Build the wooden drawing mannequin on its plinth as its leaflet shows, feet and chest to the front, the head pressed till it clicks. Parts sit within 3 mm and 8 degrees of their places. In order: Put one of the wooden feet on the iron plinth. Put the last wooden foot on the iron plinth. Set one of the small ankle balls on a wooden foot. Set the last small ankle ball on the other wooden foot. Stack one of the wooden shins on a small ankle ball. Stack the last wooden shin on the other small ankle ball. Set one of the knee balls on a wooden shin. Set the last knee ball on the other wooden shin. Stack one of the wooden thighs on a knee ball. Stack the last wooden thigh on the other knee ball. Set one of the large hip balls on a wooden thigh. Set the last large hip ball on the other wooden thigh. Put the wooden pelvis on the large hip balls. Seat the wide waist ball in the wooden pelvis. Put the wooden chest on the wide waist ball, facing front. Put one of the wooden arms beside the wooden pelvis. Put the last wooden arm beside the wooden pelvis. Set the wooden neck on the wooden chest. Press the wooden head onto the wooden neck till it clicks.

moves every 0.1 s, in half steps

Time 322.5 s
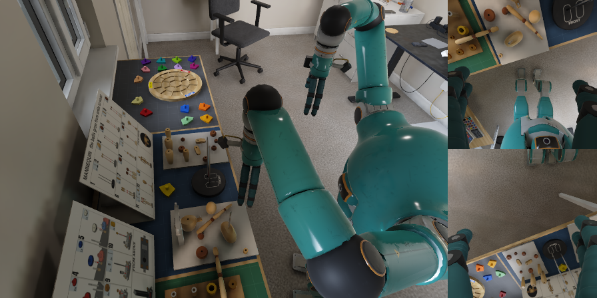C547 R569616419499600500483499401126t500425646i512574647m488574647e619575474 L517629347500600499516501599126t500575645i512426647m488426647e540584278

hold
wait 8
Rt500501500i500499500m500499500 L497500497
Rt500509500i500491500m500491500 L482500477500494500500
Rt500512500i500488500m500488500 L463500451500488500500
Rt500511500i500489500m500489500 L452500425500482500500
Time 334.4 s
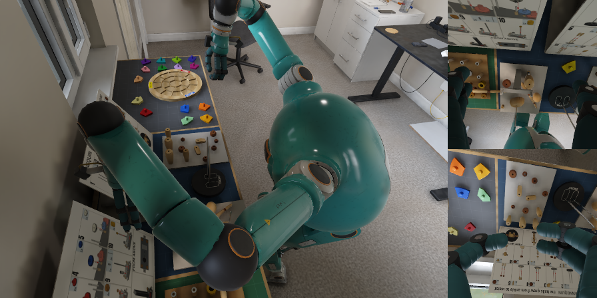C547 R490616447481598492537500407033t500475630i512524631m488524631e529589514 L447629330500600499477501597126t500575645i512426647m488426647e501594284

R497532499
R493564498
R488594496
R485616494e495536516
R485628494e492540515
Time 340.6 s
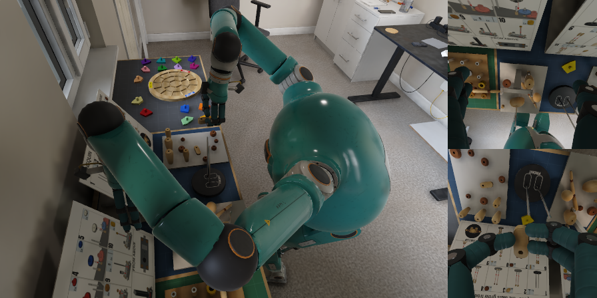C547 R489627400481598494537502407012t500483630i512511630m488513631e503583476 L447629330500600499477501597126t500575645i512426647m488426647e501594284

Rt500506496i500498500m500494498
hold
hold
R501498496508508497500
R504496492515518493500
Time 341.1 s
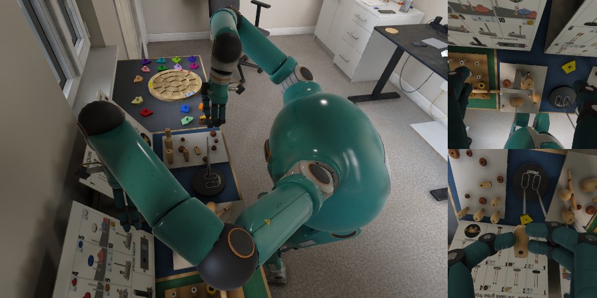C547 R489626399481598496535503406012t500483630i512511631m488513631e503582473 L447629330500600499477501597126t500575645i512426647m488426647e501594284

R506494492518520490500
R506494494516518491500
R503498497511512494500
hold
R500500500
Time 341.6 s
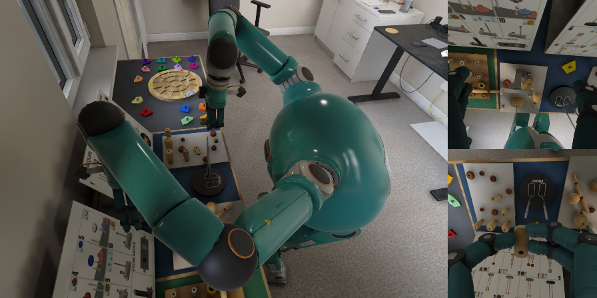C547 R491625397488599510523512403012t500484630i512511631m488513631e503579465 L447629330500600499477501597126t500575645i512426647m488426647e501594284

hold
R500502500
R504510501496500501500
R509520503
R510524505496500499500
R509526503494500500500
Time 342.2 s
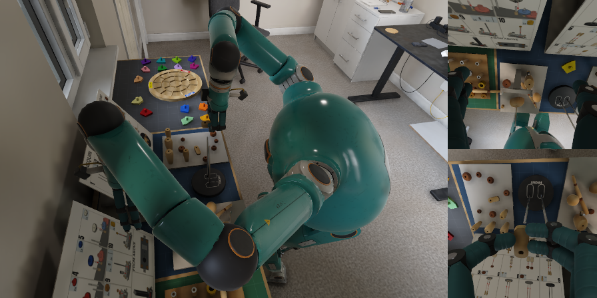C547 R492629398488599507523510403012t500484630i512511631m488513631e502581467 L447629330500600499477501597126t500575645i512426647m488426647e501594284

R507526502e498506513
R505524503496500501500e499504509
R504524501e496508508
R504526501497500499500e496510506
R503524501
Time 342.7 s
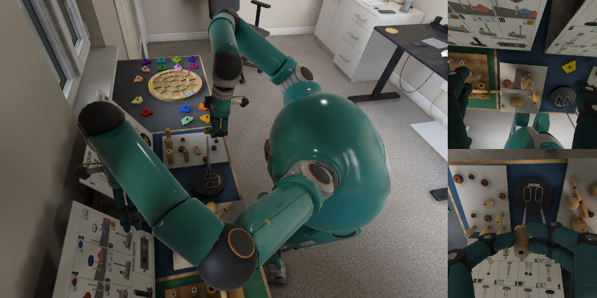C547 R494636398487599504522507403012t500484630i512511631m488513631e501583470 L447629330500600499477501597126t500575645i512426647m488426647e501594284

R503522501
R501520502m500493496
R500514500
R500512500
R500512500
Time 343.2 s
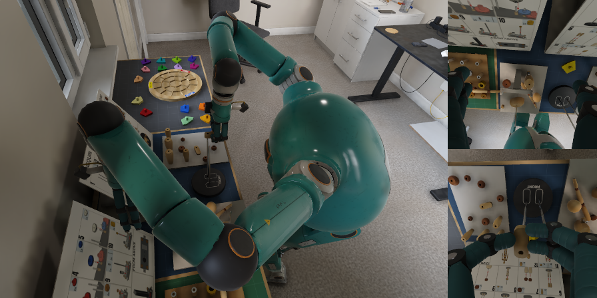C547 R494641398487599504522506403012t500483630i512511631m488513631e500585470 L447629330500600499477501597126t500575645i512426647m488426647e501594284

Rt500504497i500499499m500495497
hold
hold
R500516500i500499500
R500536500
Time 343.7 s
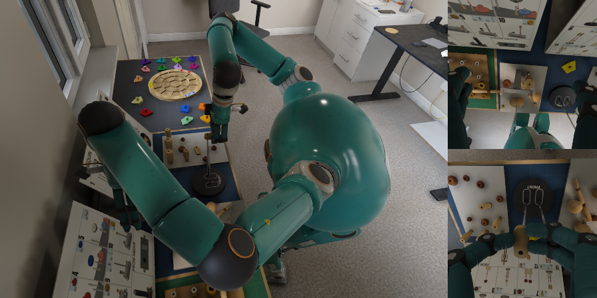C547 R494643398487599504522507403012t500483630i512511631m488513631e499586470 L447629330500600499477501597126t500575645i512426647m488426647e501594284

R502556499
R502574499
R503590501e480538498
R503602501i500498498e479544494
R502606499t500505497i500497498m500494497e476552491
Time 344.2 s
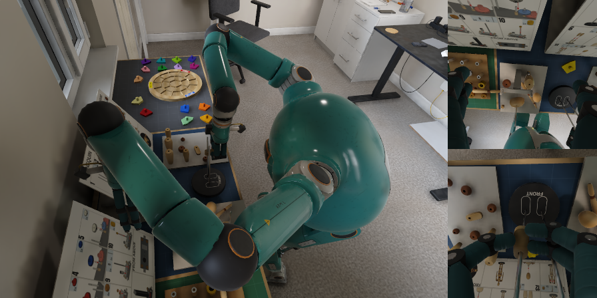C547 R494665398487599504522507403012t500483630i512511631m488513631e494596469 L447629330500600499477501597126t500575645i512426647m488426647e501594284

R502606499e476558491
R500598500498500501500t500506497e480556492
R501590502i500499499e484554495
R502566499i500498499m500492496e487542494
R502544499i500499500m500493497e494528494
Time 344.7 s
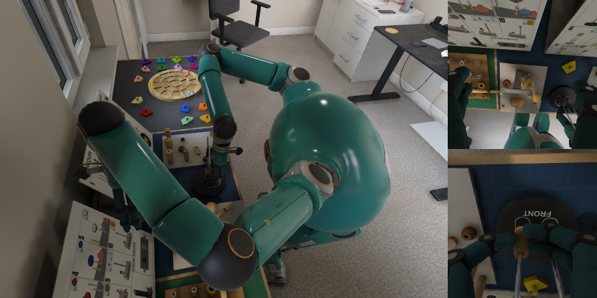C547 R494691398487599504522507403010t500484630i512508629m488513631e489611466 L447629330500600499477501597126t500575645i512426647m488426647e501594284

R502524499i500499500m500492496
R500512500
R500506500
hold
Rt500504498i500501501m500493497
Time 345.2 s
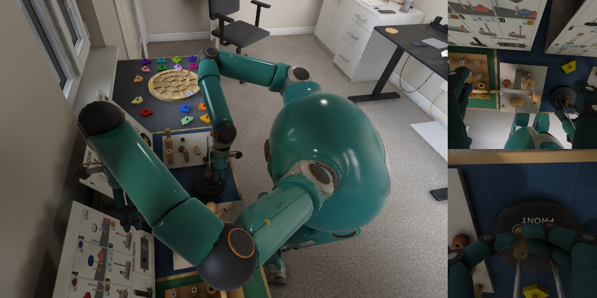C547 R494695398487599504522507403009t500484630i512507629m488514631e488614465 L447629330500600499477501597126t500575645i512426647m488426647e501594284

Rt500503499i500502501m500495498
Rt500502499m500496498
Rt500501500i500500499m500499500
Rt500499500m500501500
Rt500498500i500501500m500503500
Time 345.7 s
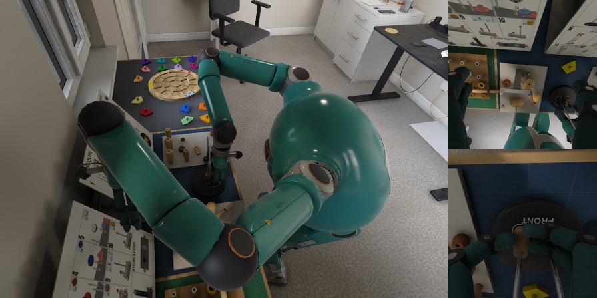C547 R494695398487599504522507403010t500484630i512508629m488513631e488613465 L447629330500600499477501597126t500575645i512426647m488426647e501594284

Rt500496500i500503500m500504500
Ri500509501m500505500
Rt500498499
Ri500507501
Rm500500499
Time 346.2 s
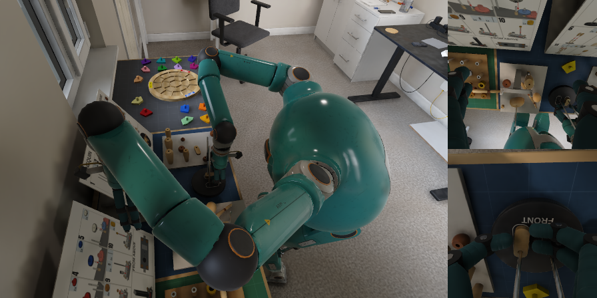C547 R494695398487599504522507403021t500480630i512516630m488519631e488613465 L447629330500600499477501597126t500575645i512426647m488426647e501594284

Ri500502501
hold
hold
R520480515500502500500t500497500i500504500m500504500
R537460530500508500500t500491500i500510500m500510500
R540458544498530501500i500510500m500510500
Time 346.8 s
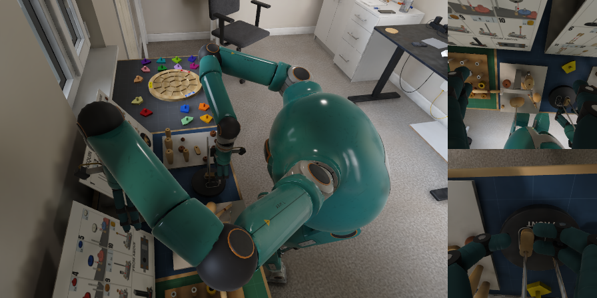C547 R498690401487599504519506402027t500477629i512521631m488521630e489610468 L447629330500600499477501597126t500575645i512426647m488426647e501594284

R535466554499552503500
R523476558499560503500e518476542
R508484556499562503500e519480546
R496490552499564503500e519488544
R484492547501564504500e517490539
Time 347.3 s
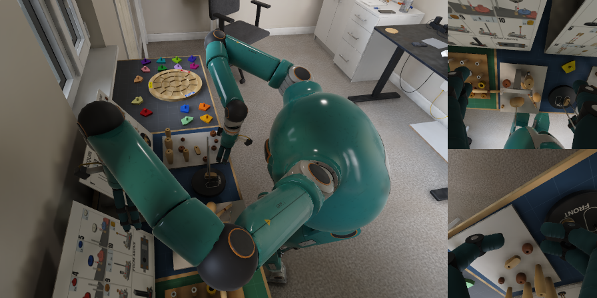C547 R503684416488599509465504407041t500471629i512529631m488529630e494604481 L447629330500600499477501597126t500575645i512426647m488426647e501594284

R474496542501562504500e516496535
R468500536501562504500e513496527
R461502530501562504500
R456504525501562504500
R453508522503562503500
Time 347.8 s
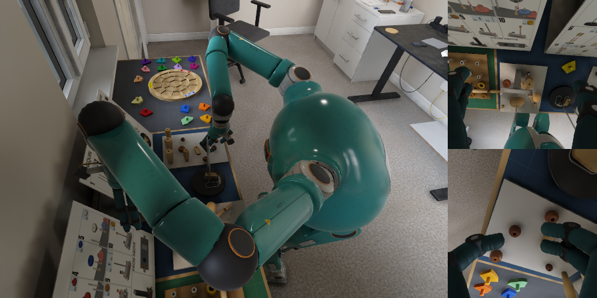C547 R493684426492598516418502443041t500471629i512529631m488529630e498604488 L447629330500600499477501597126t500575645i512426647m488426647e501594284

R447508519504564505500
R440512516504562505500
R439518512503558503500
R444530508501546504500e490516489
R454536507501528504500
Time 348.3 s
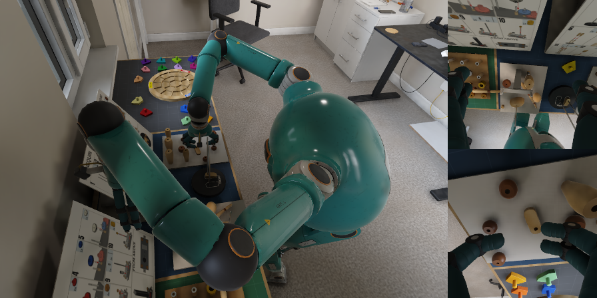C547 R478689431500598521400501496041t500471629i512529631m488529630e496608487 L447629330500600499477501597126t500575645i512426647m488426647e501594284

R473524502501512502500
hold
R500500500
hold
R500500500500500500500
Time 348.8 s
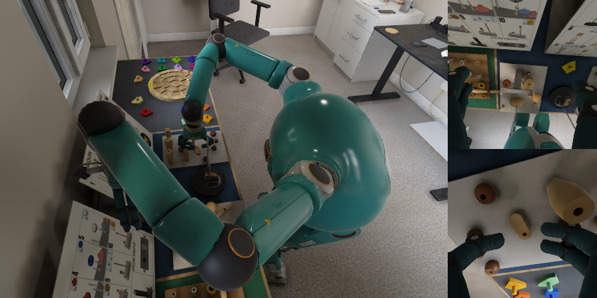C547 R474692431500598521400500501041t500471629i512529631m488529630e495610486 L447629330500600499477501597126t500575645i512426647m488426647e501594284

R499508496500502500500
R497516492500504500500
R499522496500506500500
R500524500500506500500
R500518500
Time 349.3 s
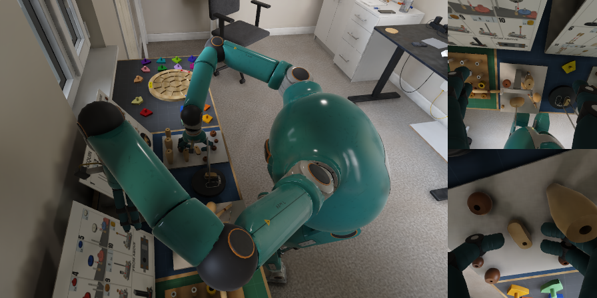C547 R474696430501598521400500505041t500471629i512529631m488529630e494613485 L447629330500600499477501597126t500575645i512426647m488426647e501594284

R500510500
R500506500
R500508500
Rm500500501
hold
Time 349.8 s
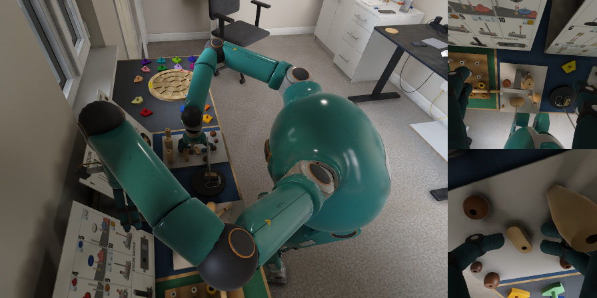C547 R474697430500598521400499506041t500471629i512529631m488528630e494614485 L448629330500600499477501597126t500575645i512426647m488426647e501594284

hold
hold
R501502502
R501498502
R500498500m500500501
Rm500500501
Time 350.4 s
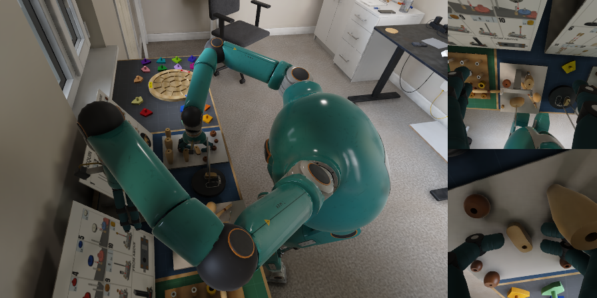C547 R474697430501598521400500506041t500471629i512529631m488529631e494614485 L447629330500600499477501597126t500575645i512426647m488426647e501594284

hold
hold
Rt500505501i500495500m500494500
Rt500505500m500494499
Ri500495500m500494499
Rt500503500i500495500m500494499
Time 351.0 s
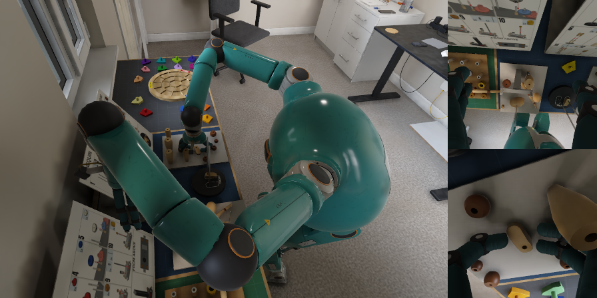C547 R474697430501598521400500505031t500475629i512524631m488523631e494614485 L447629330500600499477501597126t500575645i512426647m488426647e501594284

Ri500495500m500495500
Rt500502500i500495500m500495500
Rt500503500i500495500m500495500
Rt500504500i500495500m500495500
Rt500504500i500495500m500495500
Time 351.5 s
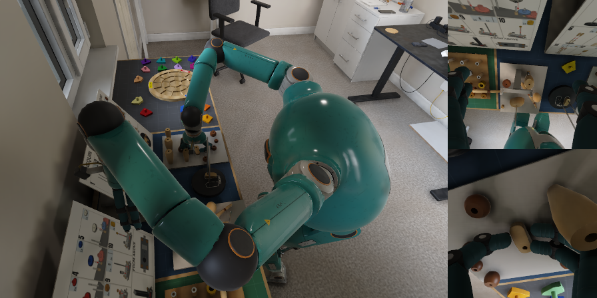C547 R474697430501598521400500505020t500479630i512517631m488516631e494614485 L447629330500600499477501597126t500575645i512426647m488426647e501594284

Rt500504500i500495500m500495500
Rt500504500i500495500m500495500
Rt500504500i500495500m500495500
Rt500500499i500495500m500499500
Rt500501499i500499499m500499499
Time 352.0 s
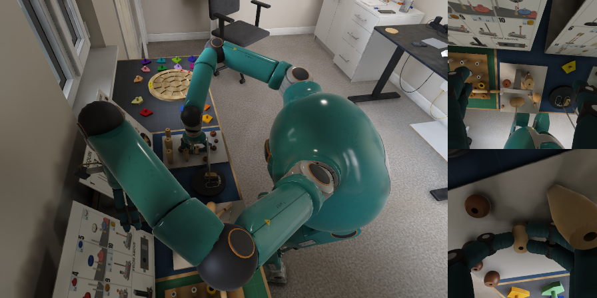C547 R474697430501598521400500505013t500482630i512511631m488512631e494614485 L447629330500600499477501597126t500575645i512426647m488426647e501594284

Rt500503497i500498498m500497498
Rt500506497i500497498m500496498
Rt500506497i500496498
Rt500507497i500495498m500495498
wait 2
R500490500
R500472500
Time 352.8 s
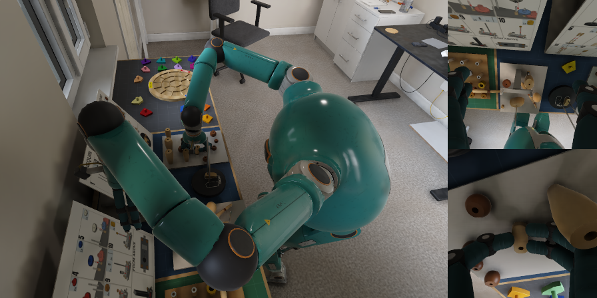C547 R474696430501598521400500505013t500482630i512512631m488512631e494613485 L447629330500600499477501597126t500575645i512426647m488426647e501594284

R500444500500496500500
R501418497500486500500e516446503
R503396491500466500500e520436504
R508390485502446499500
R510394480502436499500
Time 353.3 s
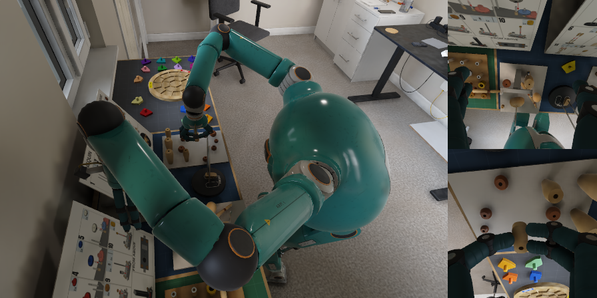C547 R475672428496598520402500480013t500482630i512512631m488512631e498600486 L447629330500600499477501597126t500575645i512426647m488426647e501593284

R513406475500436500500
R514416472500436500500
R515422468501436497500e513464489
R517426463501436497500e512464485
R520430460500436500500
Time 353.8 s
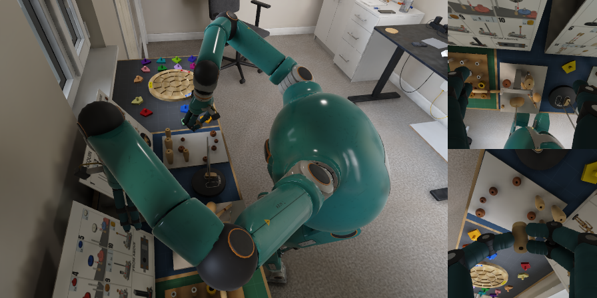C547 R479649420485598514432500427013t500482630i512512631m488512631e502590484 L447629330500600499477501597126t500575645i512426647m488426647e501594284

R523432455500436500500
R525436448499436498500
R527438441500434500500
R531442433502436499500
R536450423502440499500e496476444
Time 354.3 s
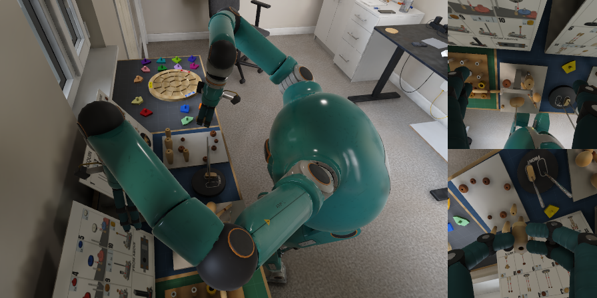C547 R487630404479598503488500401013t500482630i512512631m488512631e502584476 L447629330500600499477501597126t500575645i512426647m488426647e501594284

R539462420499446498500e497478440
R533476428500464500500i500494496
R524492446500482500500
R513500470
hold
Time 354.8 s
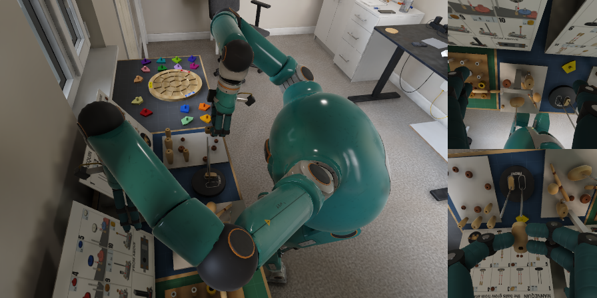C547 R494625387479598497518501402013t500482630i512512631m488512631e501580462 L447629330500600499477501597126t500575645i512426647m488426647e501594284

hold
hold
R500512500
R501526502
R501532504499500503500
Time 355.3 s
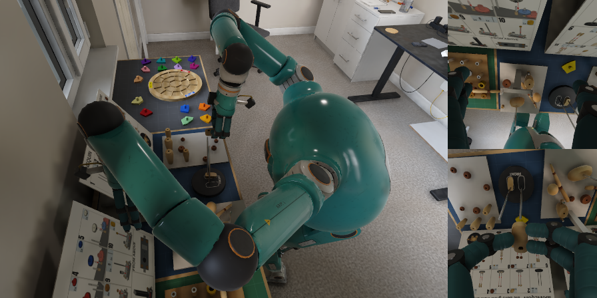C547 R494628387479598497517500402013t500482630i512512631m488512631e501581463 L447629330500600499477501597126t500575645i512426647m488426647e501594284

R501532504
R503530501
R502530499
R500530500
R500530500
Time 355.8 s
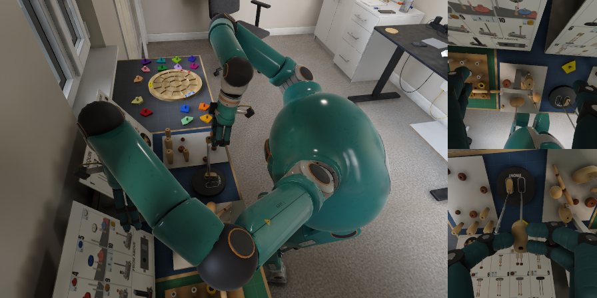C547 R495636388478598496517500401013t500482630i512512631m488512631e498585463 L447629330500600499477501597126t500575645i512426647m488426647e501594284

R500524500500502500500
R500514500
R501510502
R501510502e503498501
R500508500
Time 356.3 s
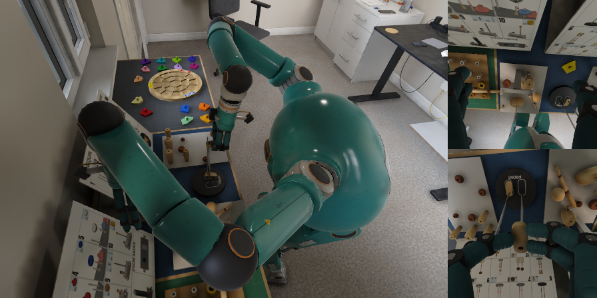C547 R495641388478598497516500401013t500482630i512512631m488512631e498587463 L447629330500600499477501597126t500575645i512426647m488426647e501594284

hold
hold
hold
R500516500
R500534500
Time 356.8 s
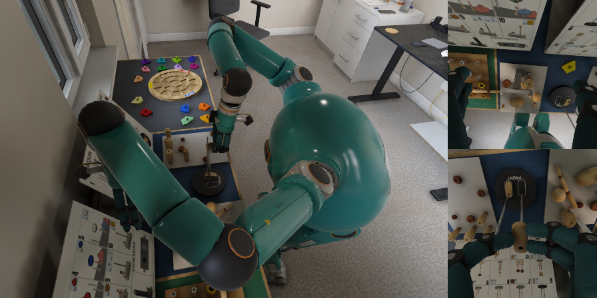C547 R495644388478598497516500401013t500482630i512512631m488512631e497587463 L447629330500600499477501597126t500575645i512426647m488426647e501594284

R500556500
R502574499
R503590501
R503602501e479548492
R502606499e479550488
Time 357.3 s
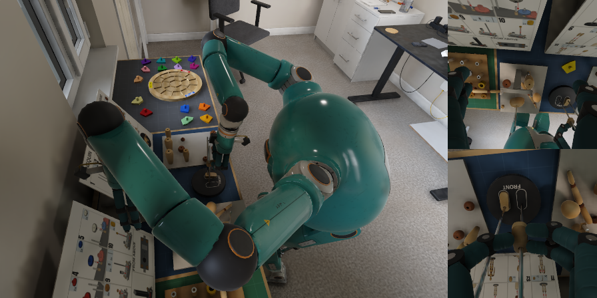C547 R494668388478597497516501401013t500482630i512512631m488512631e492598462 L447629330500600499477501597126t500575645i512426647m488426647e501594284

R502606499500498500500e479556488
R503600501e482558489
R503590501e484554490
R504564501
R502544499497500499500
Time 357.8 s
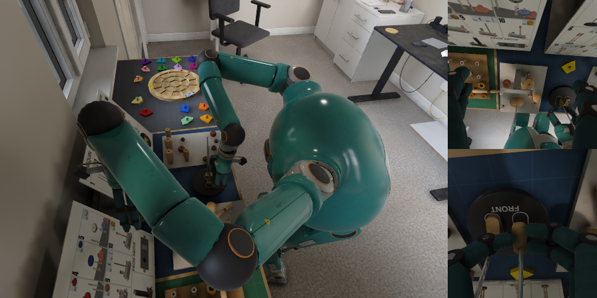C547 R495691388478597497517501401012t500482630i512511630m488512631e488612458 L447629330500600499477501597126t500575645i512426647m488426647e501593284

R502526499
R500512500500500500500i500497500
Rm500492496
R500502500
hold
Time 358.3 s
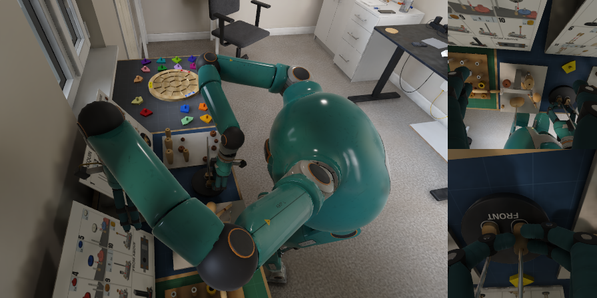C547 R495694388478597497517500401009t500483630i512506629m488513632e487615458 L447629330500600499477501597126t500575645i512426647m488426647e501593284

hold
Rt500504498m500494497
Rt500501499m500498499
Rt500499500i500501500m500501500
Rt500498500i500503500m500502500
Rt500496500i500504500m500504500
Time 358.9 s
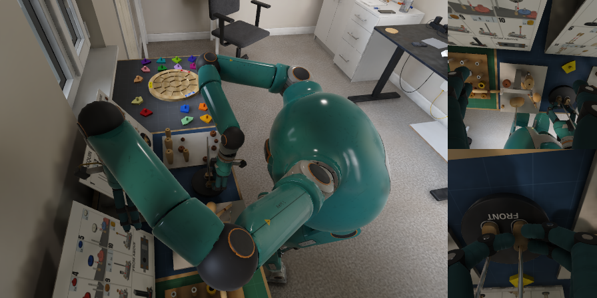C547 R495694388478597497517500401011t500482630i512507629m488514632e487615458 L447629330500600499477501597126t500575645i512426647m488426647e501593284

Rt500495500i500510501m500506500
Rt500498500i500510501m500505499
Ri500508501m500503499
Rt500501500i500504501m500501499
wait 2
Rt500501500
hold
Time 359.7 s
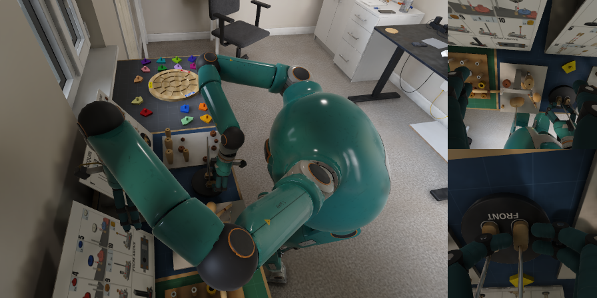C547 R495694388478597497517500401021t500480630i512518630m488519631e487615458 L447629330500600499477501597126t500575645i512426647m488426647e501593284

hold
R525482513t500497500i500504500m500503500
R545464534
R529448568499496503500
R498442597499494504500
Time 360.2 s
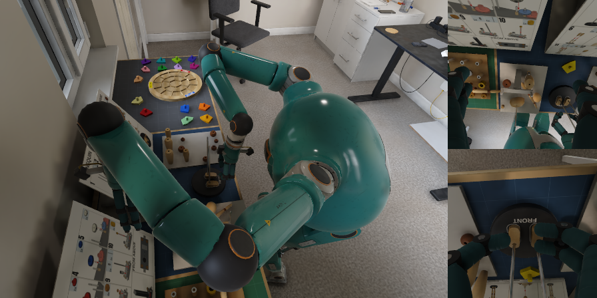C547 R500685399476597495519500402027t500478630i512521631m488521631e489610466 L447629330500600499477501597126t500575645i512426647m488426647e501594284

R465450611500492506500
R438462613500490506500e565476647
R423476610498490507500e578492641
R414486604498490507500e580506621
R407500600498490507500e576512597
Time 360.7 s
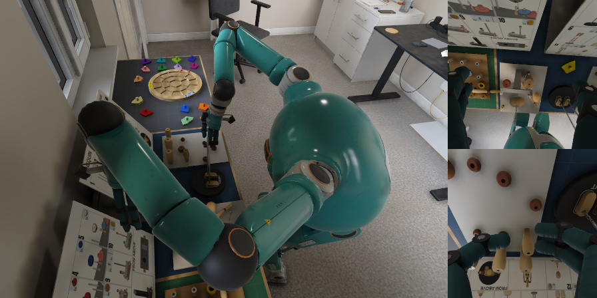C547 R481677429471595491528500404027t500477630i512522631m488522631e507605504 L447629330500600499477501597126t500575645i512426647m488426647e501594284

R403512595498490507500
R406532584498490507500
R414548571498492507500
R439560545
R467560521501498504500
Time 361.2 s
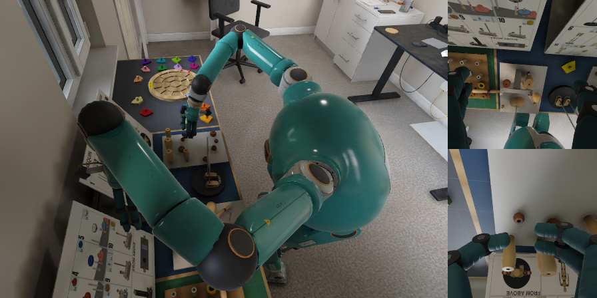C547 R459689448467594488534500406027t500477630i512522631m488522631e517614516 L447629330500600499477501597126t500575645i512426647m488426647e501594284

R487538504
hold
R500500500
hold
R499502498
R497508497
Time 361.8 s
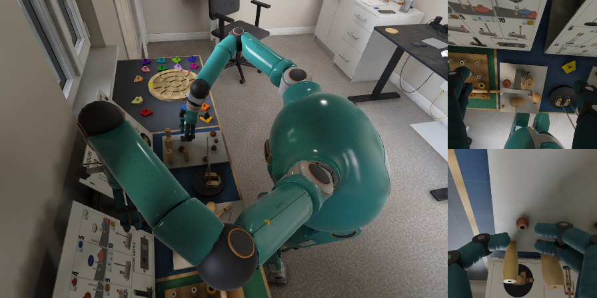C547 R458692449466593488534500406027t500477630i512522631m488522631e516616516 L447629330500600499477501597126t500575645i512426647m488426647e501594284

R494516496
R495520497
R497522499e495504497
R499516498
R499506498
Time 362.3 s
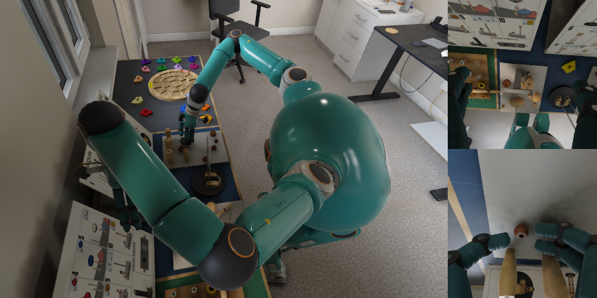C547 R457697448466593488534500406027t500477630i512522631m488522631e514618514 L447629330500600499477501597126t500575645i512426647m488426647e501593284

R500506500
R498506501
hold
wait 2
Rt500507500i500495500m500495500
hold
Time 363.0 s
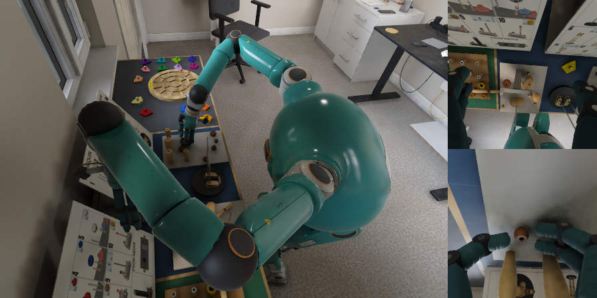C547 R457698448466593488534500406026t500478630i512521631m488521631e514619514 L447629330500600499477501597126t500575645i512426647m488426647e501593284

Ri500495500m500495500
Rt500503500i500495500m500494500
Ri500495500m500495500
Rt500502500i500495500m500494500
Rt500503499i500495500m500494499
